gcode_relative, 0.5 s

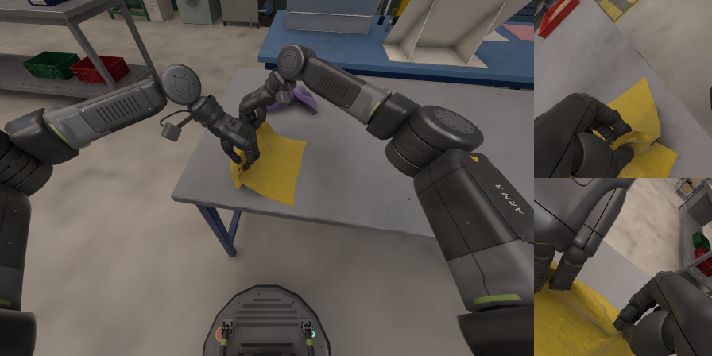R 608 39 68, 0 1 -100, 16 99 1, 0, tips 6 51 119, 18 47 122, 3 60 127, -12 48 122, -28 51 110. L 475 66 71, 0 -1 -100, 18 98 -1, 0, tips 15 -44 122, 24 -56 125, 4 -55 125, -13 -52 122, -28 -53 109. Base. Head 0 46. Camera 149 1 463, 58 0 -82, 0 -100 0

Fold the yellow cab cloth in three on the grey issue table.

T1 G91 G1 X-0.3 Y-5.6 Z15.1 A-0.5 B0.1 C0.1 S0.0
T2 G91 G1 X-7.5 Y-7.1 Z13.1 A0.3 B-0.2 C0.7 S0.0
T2 M100 (thumb) -0.1 -1.0 0.0
T2 M100 (little) -0.1 1.0 0.0
